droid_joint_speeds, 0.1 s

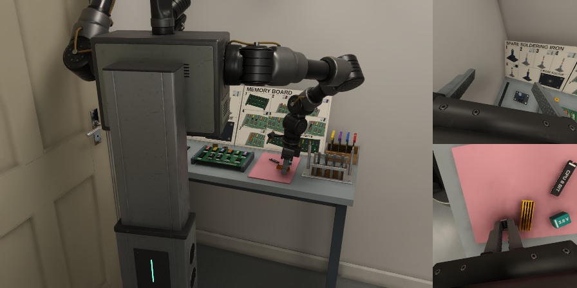R joints 79 51 -123 100 -44 -9 -130, 432 -357 24, 1 14 -99, 100 -8 0, 12. L joints 145 -2 -125 121 -73 -4 -166, 553 140 498, 74 31 -60, 5 -91 -41, 110. Torso joints 840. Base. Camera -1029 -364 749, 90 18 -39, 19 -98 -1

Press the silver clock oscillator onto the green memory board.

[0.11, 0.05, 0.04, 0.18, -0.11, -0.09, 0.19, 1.00, 0.00, 0.00, 0.00, 0.01, 0.00, 0.00, 0.01, 0.00, 0.000, 0.000, 0.000, 0.00]
